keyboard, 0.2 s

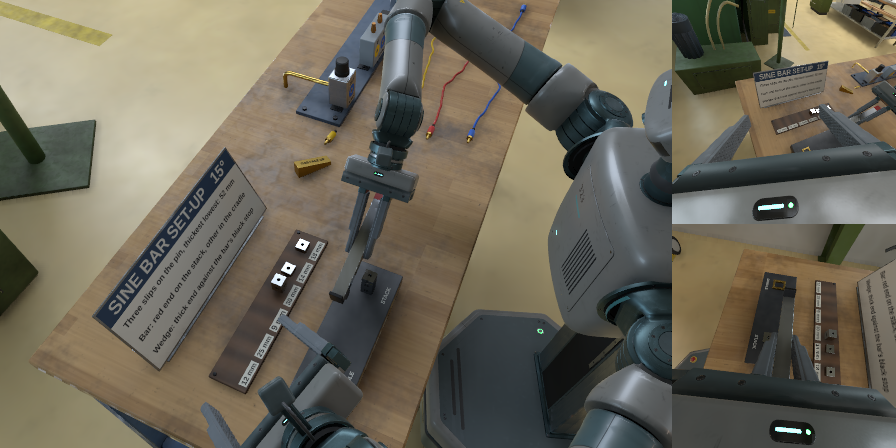R 44 833 543, -25 78 -57, -91 0 41, 25. L -105 631 234, -48 60 63, 65 -24 72, 128. Base. Camera 1834, 0 81 58, 100 0 0

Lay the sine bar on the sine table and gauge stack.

R> a9 s47 i1 l1 x11
